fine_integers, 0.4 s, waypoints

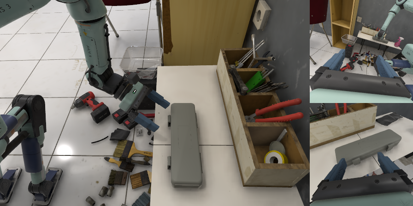R 79 -608 411, -31 -80 -51, -95 31 7, 94. L 362 98 547, 1 -98 -20, -100 -3 9, 94. Camera -335 -639 933, 66 7 -74, 4 -100 -6
7923,-60766,41052,13143,-17436,6575,9400,36175,9822,54652,14102,-12734,10505,9400

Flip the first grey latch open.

8991,-59770,38269,14317,-15118,9501,9400,36181,9812,54640,14106,-12737,10505,9400
